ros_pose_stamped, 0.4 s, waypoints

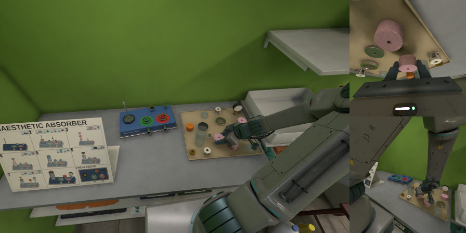R 436 -156 51, 38 41 -83, -73 68 0, 49. Base. Camera 3 138 723, 67 -10 -73, -15 -99 0
pose: {position: {x: 0.4358, y: -0.1556, z: 0.0512}, orientation: {x: -0.383, y: 0.876, z: 0.116, w: 0.268}}
gripper: {position: 0.0487}
base: {forward: 0.0000, left: 0.0000, turn_left: 0.000}

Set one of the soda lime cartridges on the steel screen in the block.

pose: {position: {x: 0.4470, y: -0.1279, z: 0.1441}, orientation: {x: -0.347, y: 0.891, z: 0.107, w: 0.274}}
gripper: {position: 0.0388}
